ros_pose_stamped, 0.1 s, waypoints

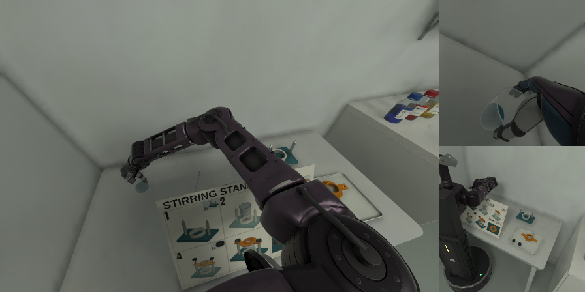R 565 91 68, 0 0 -100, 70 71 0, 66, tips 13 0 104, 20 76 105, 5 80 105, -8 34 56, -18 33 50. Base. Head -30 46. Camera 121 -42 590, 60 -35 -72, -50 -87 0
pose: {position: {x: 0.5646, y: 0.0911, z: 0.0681}, orientation: {x: -0.379, y: -0.925, z: 0.000, w: 0.000}}
gripper: {position: 0.0658}
thumb: {thumb_x: 0.0129, thumb_y: -0.0001, thumb_z: 0.1043}
index: {index_x: 0.0196, index_y: 0.0764, index_z: 0.1054}
middle: {middle_x: 0.0052, middle_y: 0.0801, middle_z: 0.1052}
ring: {ring_x: -0.0084, ring_y: 0.0341, ring_z: 0.0557}
little: {little_x: -0.0182, little_y: 0.0329, little_z: 0.0503}
base: {forward: 0.0000, left: 0.0000, turn_left: 0.000}
head: {pan: -0.525, tilt: 0.802}

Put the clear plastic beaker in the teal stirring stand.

pose: {position: {x: 0.5654, y: 0.0909, z: 0.0680}, orientation: {x: -0.380, y: -0.925, z: -0.001, w: -0.002}}
gripper: {position: 0.0538}
thumb: {thumb_x: 0.0128, thumb_y: 0.0072, thumb_z: 0.1043}
index: {index_x: 0.0196, index_y: 0.0724, index_z: 0.1054}
middle: {middle_x: 0.0051, middle_y: 0.0736, middle_z: 0.1052}
ring: {ring_x: -0.0085, ring_y: 0.0342, ring_z: 0.0555}
little: {little_x: -0.0179, little_y: 0.0329, little_z: 0.0514}
base: {forward: 0.0004, left: 0.0005, turn_left: 0.000}
head: {pan: -0.518, tilt: 0.802}
